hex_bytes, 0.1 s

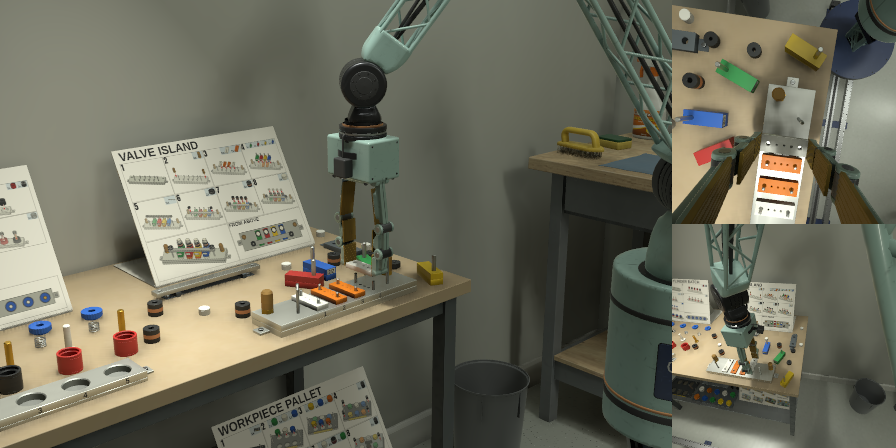R 44 537 1585, 0 100 0, 65 0 -76, 75. Base. Camera 621, -1 28 96, 100 2 0

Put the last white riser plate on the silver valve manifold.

80080380D80E7FB808A08800800800
